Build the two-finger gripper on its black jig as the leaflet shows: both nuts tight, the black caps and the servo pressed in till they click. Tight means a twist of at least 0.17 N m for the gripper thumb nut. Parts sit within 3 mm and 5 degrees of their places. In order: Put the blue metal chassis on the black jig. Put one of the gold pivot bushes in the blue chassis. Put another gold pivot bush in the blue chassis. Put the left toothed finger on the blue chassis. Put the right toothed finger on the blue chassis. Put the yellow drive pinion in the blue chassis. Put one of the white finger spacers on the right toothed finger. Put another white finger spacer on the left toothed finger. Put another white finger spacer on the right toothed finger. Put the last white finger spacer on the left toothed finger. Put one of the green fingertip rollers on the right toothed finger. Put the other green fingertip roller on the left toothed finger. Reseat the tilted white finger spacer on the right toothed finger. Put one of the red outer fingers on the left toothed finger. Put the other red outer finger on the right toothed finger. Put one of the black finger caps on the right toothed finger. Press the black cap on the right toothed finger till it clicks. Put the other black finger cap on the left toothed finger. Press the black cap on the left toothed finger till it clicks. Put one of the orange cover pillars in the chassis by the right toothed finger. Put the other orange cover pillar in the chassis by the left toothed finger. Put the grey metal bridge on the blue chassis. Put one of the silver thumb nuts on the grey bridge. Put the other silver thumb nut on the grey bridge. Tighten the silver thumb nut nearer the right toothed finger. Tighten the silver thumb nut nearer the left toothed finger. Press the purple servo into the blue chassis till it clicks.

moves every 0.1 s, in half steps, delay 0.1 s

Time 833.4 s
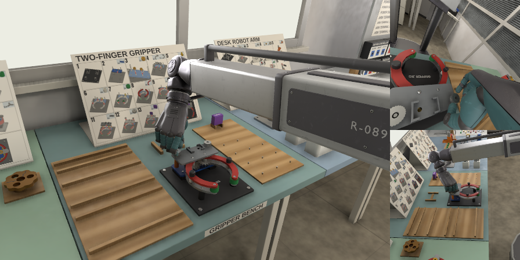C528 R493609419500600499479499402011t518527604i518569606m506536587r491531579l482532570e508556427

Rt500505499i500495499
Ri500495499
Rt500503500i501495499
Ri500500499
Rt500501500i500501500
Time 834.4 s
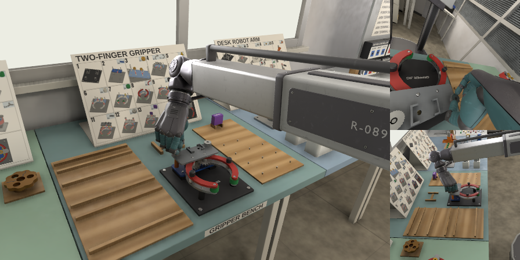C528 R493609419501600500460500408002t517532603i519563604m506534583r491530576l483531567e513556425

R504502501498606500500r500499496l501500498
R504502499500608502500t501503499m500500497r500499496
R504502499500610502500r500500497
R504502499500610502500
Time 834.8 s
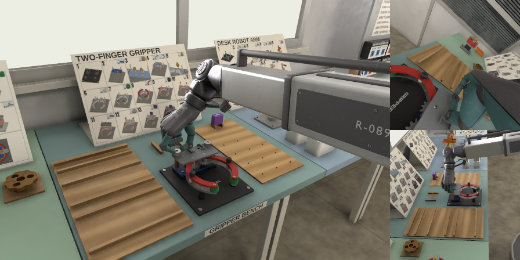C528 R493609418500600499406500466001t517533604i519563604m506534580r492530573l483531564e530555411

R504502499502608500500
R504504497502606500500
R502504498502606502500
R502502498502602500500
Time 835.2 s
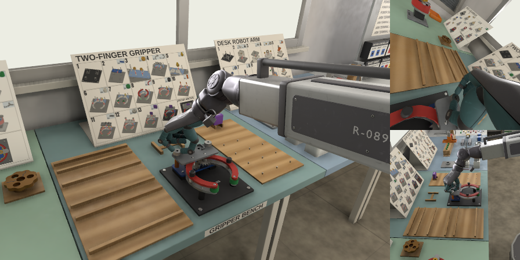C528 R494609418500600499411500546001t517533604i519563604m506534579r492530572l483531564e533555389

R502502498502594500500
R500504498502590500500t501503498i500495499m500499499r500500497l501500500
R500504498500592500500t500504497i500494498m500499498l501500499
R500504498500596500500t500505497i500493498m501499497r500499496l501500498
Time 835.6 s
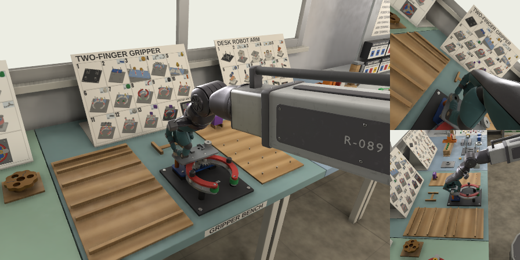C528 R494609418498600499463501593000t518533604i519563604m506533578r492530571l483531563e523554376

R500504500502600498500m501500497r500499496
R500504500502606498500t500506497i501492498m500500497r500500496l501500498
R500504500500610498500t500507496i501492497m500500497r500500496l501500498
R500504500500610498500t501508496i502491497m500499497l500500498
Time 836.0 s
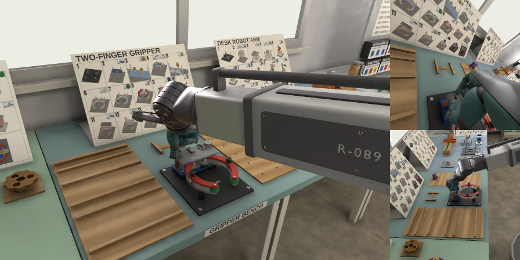C528 R493609418498600500541500591000t518533604i518563604m507533575r492529568l483531560e504555374

R500504500500608498500i502490496m500499497r500500496l500500498
R498504500498608498500t500509495m500499497
R498504502498608498500
R498504502498608498500
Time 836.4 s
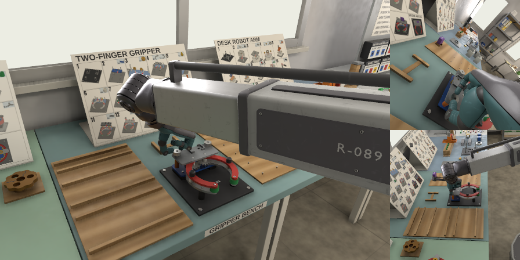C528 R493609418499600502595500532000t518533604i519562604m507532571r492529565l483531558e487555389

R498504502498580498500
R500504502498534500500i501491496m500500499r499500498l501500499
R500504500498508500500
hold
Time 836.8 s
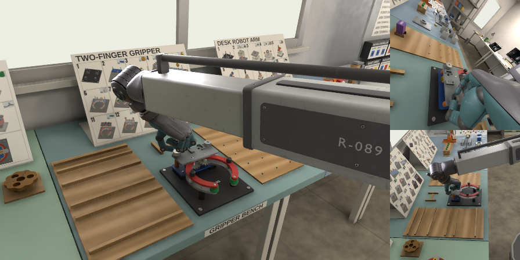C528 R493609418500600501600500496000t518533604i519563604m507532570r492529564l483531557e483555398

hold
Rt500504498i500496499
R500502500t500499500i500501500r500500501l500500501
R500502500500472500500r500500501l500500501
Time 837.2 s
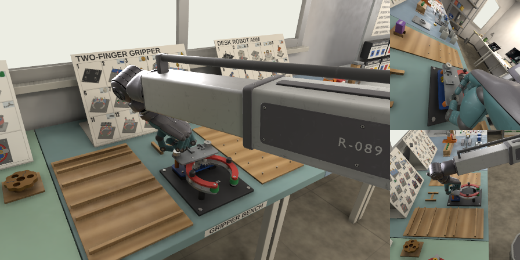C528 R493609418501600501600500496000t518532604i519563604m507532570r492529564l483531557e483555398

R502502498500426500500t500499500r500501500l501500500
R502500498500400500500t500498500i500501500r500500499l501500500
R502500500500394500500t500498500i500502501
R502500500500392500500t500495501i499506501m500500502r500500501l500500502
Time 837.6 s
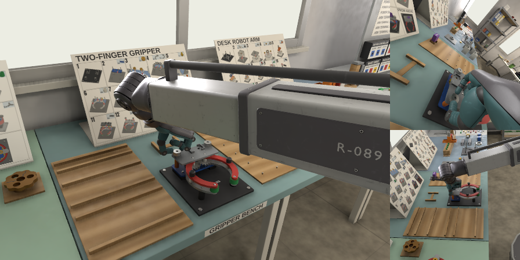C528 R493609418500600500581500559003t518530604i519565604m507532570r492529565l483531557e491555382

R502500500500390502500t500496500i499506501m500502508r499501505l500500506
R504500499500392502500m500502511r499501505l500500505
R504500499500392502500i499500500m499502511l500501508
R504500501502394502500i500499500m499502508r500501503
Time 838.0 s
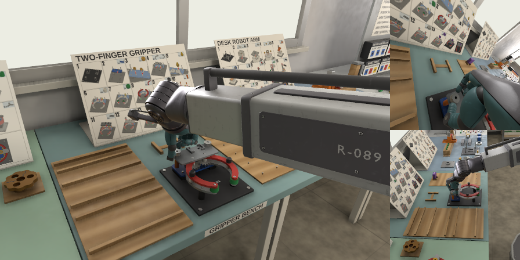C528 R493609417500600499511501599010t518527604i517570605m507534581r492530570l482531563e511554373

R504498501503400504500m499502505r500501503l500501505
R504498503501404504500r500501503l500502504
R505498505500408502500m500501502r500501503l500501502
R503498506500408502500l500501502
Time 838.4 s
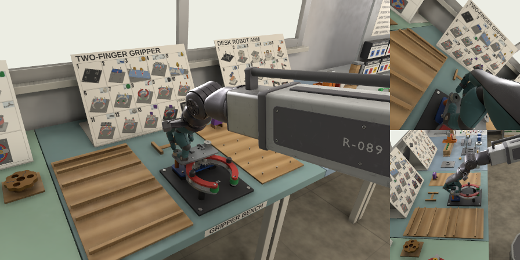C528 R494609417501600500441501580011t518526604i518569605m506536586r492531575l482532568e528554378

R501498506499404504500r500500502
R501500506499400504500
R501500506498396502500r500500501l501500501
R499498504498392502500r500500501l501500502
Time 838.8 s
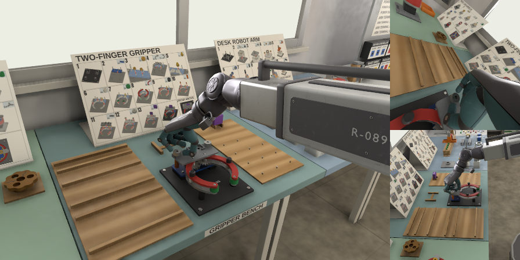C528 R494609418501600500402501517011t518526604i518569605m506536587r492531577l482533569e534555396

R499498504498392502500l500500501
R499500504496392501500l500500501
R499500504496392501500
R499498504498392500500
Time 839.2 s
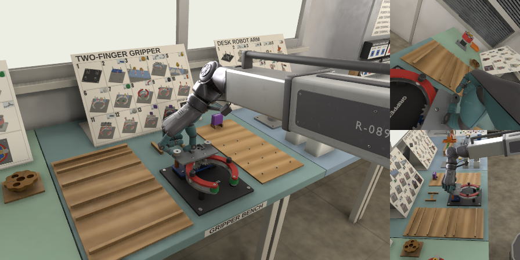C528 R494609418500600500420500440011t518526604i518569605m506536587r492532578l482532570e526556417

R498498502498390498500
R498500502498396498500
R496500503498434498500
R498500502498474498500
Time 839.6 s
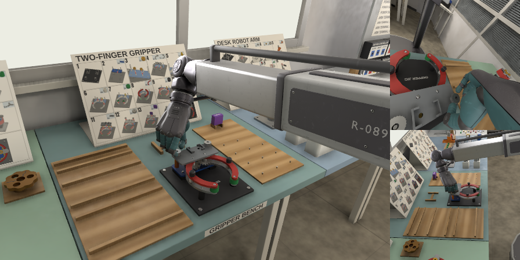C528 R493609419500600500477500403011t518526604i518569605m506536587r492532578l482532570e509556426

R500500500
hold
Rt500501500i500499500
Rt500505500i500495500
hold
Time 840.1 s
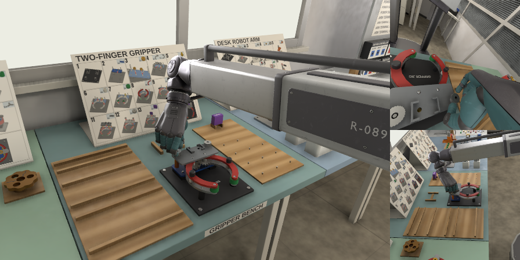C528 R493609418500600500480500402010t518527604i518569605m506536587r492532578l482532570e508556426

Ri501495499
Ri500500499
Rt500501500
Rt500502500
hold
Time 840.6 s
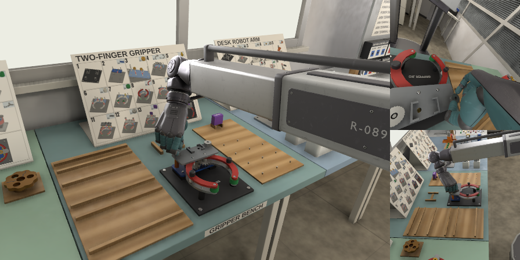C528 R493609419500600500480500402004t518532604i518566605m506536587r492532578l482532570e508556426

Rt500501499i501496499m500500499r500499499l501500500
Rt500504497i501493497m500498496r500499496l501499497
R502500502500506500500t501507496i502491496l501499496
R502500502500542500500i501493497m500498496r500499496l502499496
R502502502500584500500i501494498m500498496r500499496l502500496
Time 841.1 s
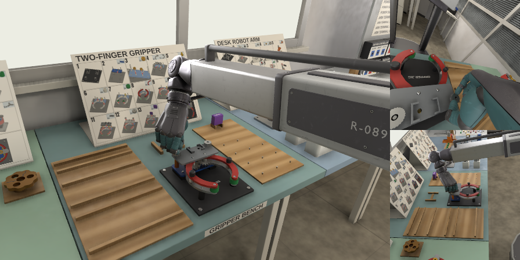C528 R493609419501600500466500406001t518533604i519563603m506534583r492530575l483531566e512556426

R504502501500602500500t501508496i501493497m500499496r500499496l501500496
R504502501500606500500t501509496i501492497m501499496r500499496l501499496
R502502500500608502500m501499496r500499496l500499496
R502502500500610502500m500499496r500499496l500500496
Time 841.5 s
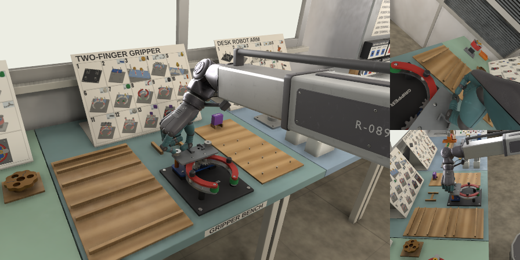C528 R493609418501600499409500458000t518533604i519562603m507532577r492529570l484530561e529555413

R504502499500608500500m500499496r500499496
R504504497502608500500t501510495m500499496r500499496l500501498
R502504498502606500500
R502504498502604500500m500500497r500500497
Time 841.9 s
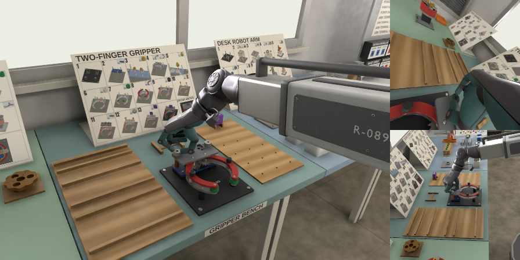C528 R494609418500600498408501539000t517533604i519563603m507531573r492528566l483531557e533555391

R502502498502598500500
R502504498502592500500
R500504498502590500500
R500504498502594500500
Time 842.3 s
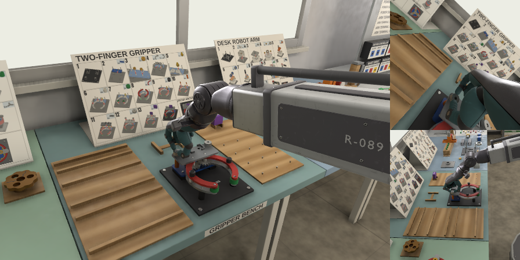C528 R494609418499600499457501590000t518533604i519563603m507532571r492528565l483531557e525554376

R500504500502598498500
R500504500500604498500
R498504500500608498500
R498504500500608498500
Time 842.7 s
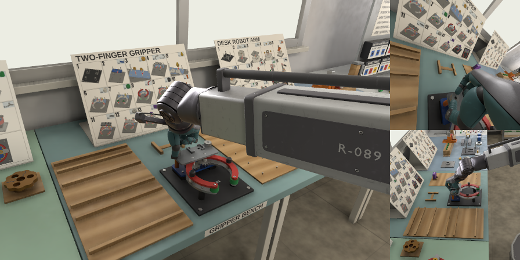C528 R493609418498600500533500594000t518533605i519563603m507532571r492528565l483531557e506555374

R498504502500608498500
R500504502500608498500
R498504502500608498500
R498504502498610498500
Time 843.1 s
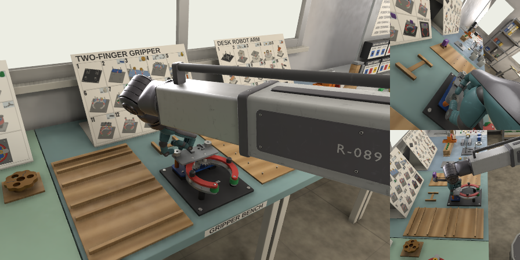C528 R493609418499600502592500540000t518533605i519562603m507532571r492528565l483531557e488555387

R498502502498596500500
R500502500498552498500
R500502500498516498500
hold
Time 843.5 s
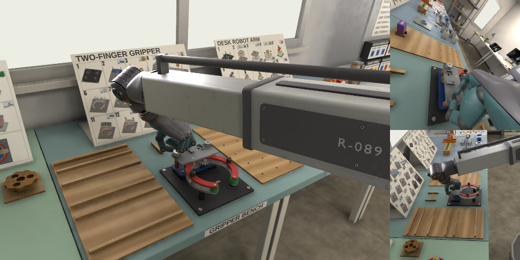C528 R493609418501600502600499496000t518533605i519562604m507532571r492528565l483531557e483556398

hold
Rt500506497i501494498m500501499
Rt500502499i500499499m500501500r500500499
Rt500499500i500501500m500500501r500500499
Rm500499501r499500500
R500500500t500498500i500502501r499500500
Rt500498500r501500500
Rt500496500i499505501r501500500
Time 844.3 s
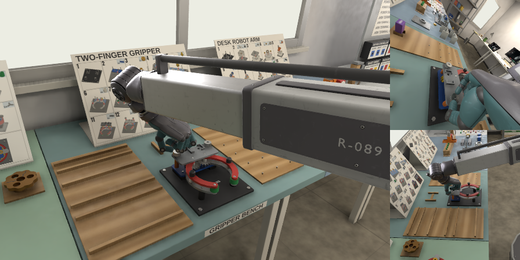C528 R493609418501600501600499496001t518532604i519563603m507531571r492528565l483531557e482556398

Rt500495501i499507502m500501506r500500503l500499504
Rt500496500m500502509r499500505l500500504
Ri499501501m499502509r499502508l499501507
R502500502500486500500m499503508l500500505
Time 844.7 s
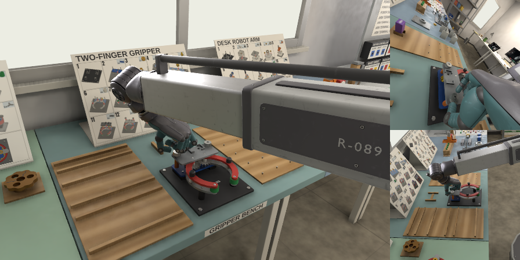C528 R493609418501600501600499496010t518527605i518570605m507533578r492528569l483531560e482556398

R502500502500444500500i500499500m499503507r499503506l500501508
R502500500500408500500t499500500r500502504l500501506
R504500499500396500500r500501503l500500504
R504500499500392502500m500501501l500501502
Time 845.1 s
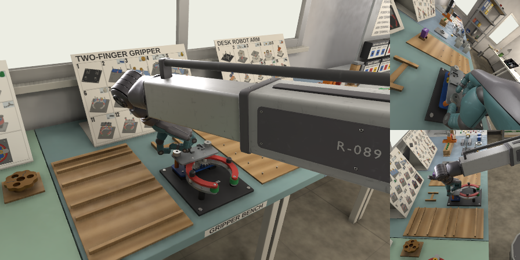C528 R493609418500600501590500543011t518526604i518569606m506535586r491531577l482532569e490556384

R504498499500392502500l500501502
R504498499502392502500
R502500500502392502500l500500501
R504500501500394502500
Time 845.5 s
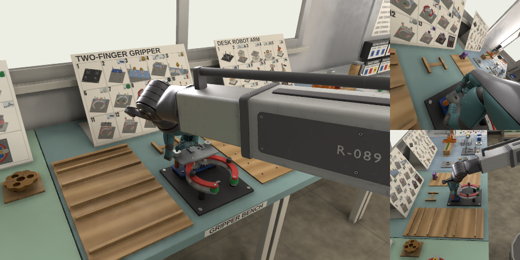C528 R493609417500600500529500596011t517526604i518569606m506536586r492531578l482532570e509555373

R504498501500398502500
R504498503501402504500
R505498505501406504500
R503498506501408504500
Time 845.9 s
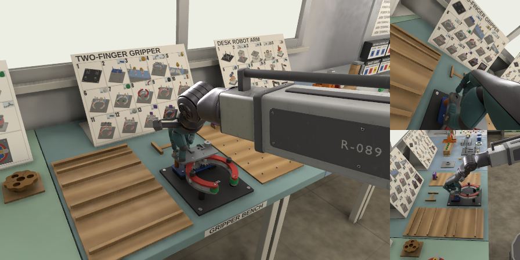C528 R494610417500600499454501589011t517526604i518569605m506536586r492531578l482532570e526554378

R503498506501406504500
R503500506500402502500
R501500506498398502500
R499498506498394502500
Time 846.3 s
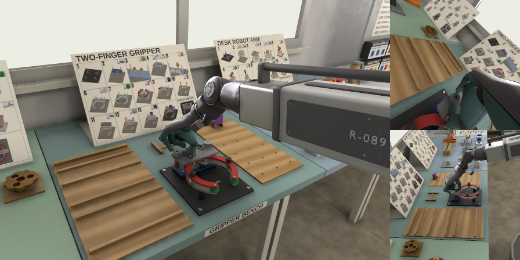C528 R494610418501600500406501535011t517526604i518569605m506536586r492531578l482532570e534555394

R499498506498394502500
R499498506496392503500
R499500504496392501500
R499500504498392498500
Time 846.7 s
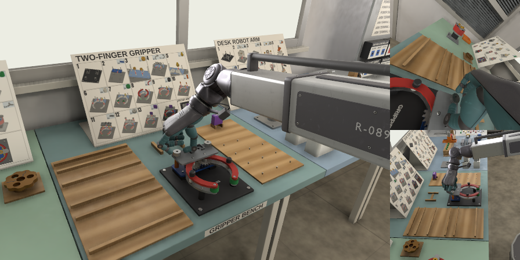C528 R494609418500600501411500455011t517526604i518569605m506536586r492531578l482532570e527556415

R499500504498392498500
R498500502498392498500
R498500502496416499500
R498498502496460499500
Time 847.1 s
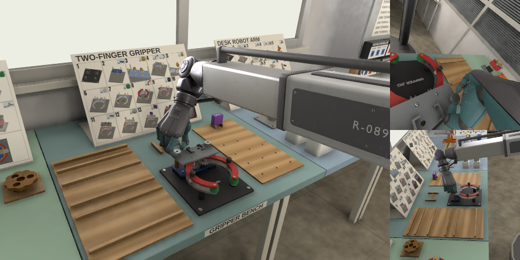C528 R493610418500600501470501405011t517526604i518569605m506536586r492531578l482532570e510556426

hold
hold
R502500502
Rt500504500i500496500
Rt500505499i500495499
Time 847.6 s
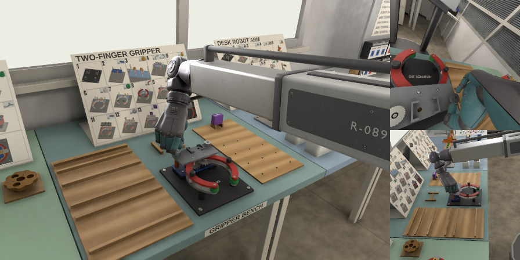C528 R493609418500600499479500402011t517526604i518569605m506536586r492531578l482532570e508556426

Ri500495499
hold
Rt500501500i500500499
Rt500501501i500501500
Rt500502500
Rt500501500
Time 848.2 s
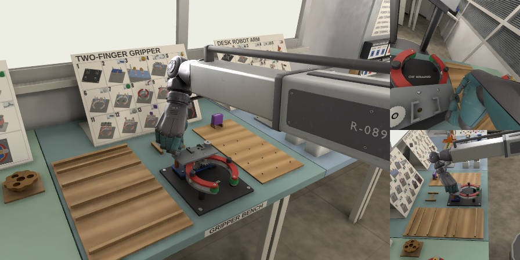C528 R493609419501600499479499402004t517533604i518566605m506536586r492531578l482532570e508556426

Rt501501498i501496498m500500499r500500498l500500499
Rt501502498i501495498m500499496r500499496l501500497
R500500502500524500500m500498496l501499496
R502502502500568500500t500503499m500498496r500499496
R504502501500598500500i500497499m501499496r500499496l501500498
R504502501500608500500r500499496l501500498
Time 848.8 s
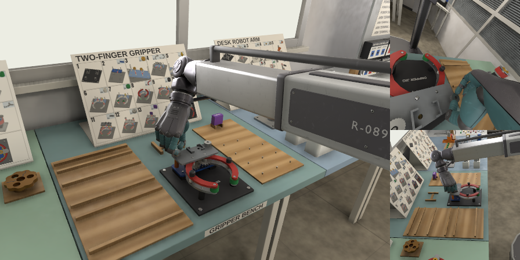C528 R493609419501600499448500415001t517533603i519564604m506534582r492530574l482531566e519556423

R502502502500608502500
R504502501502608502500
R504502499502608500500t501504499i500497500r500500498
R502502500500608502500t501505498i500496500m500499499l501500500
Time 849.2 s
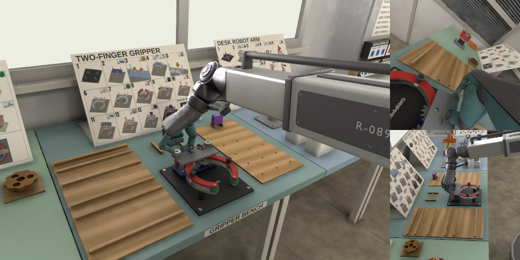C528 R494609418501600499402500480001t517533603i518563603m507534579r492530572l483531564e532555404

R502504498502608502500m500499498r500500497l501500499
R502504498502604500500t501507497i501495499m500499497r500500496l501500498
R502504498502600500500i501494498m500499496l501500498
R502504498502594500500t501508496i501493498r500500496l501500498
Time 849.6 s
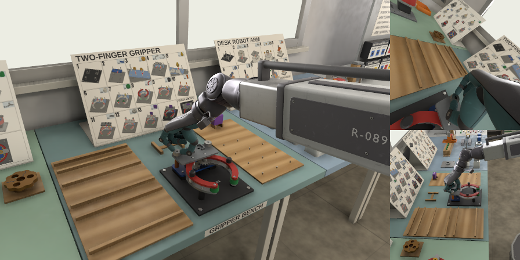C528 R494609418499600498418500557000t517533604i519563604m507533577r492530569l483531562e531555384

R500504498500590500500t501509496m500500497r500500496l501500498
R500504498500592498500t501509495i501492497m500500497r499500496l501500498
R500504500502598498500
R498506500502602498500m500500497r499500497l500500499
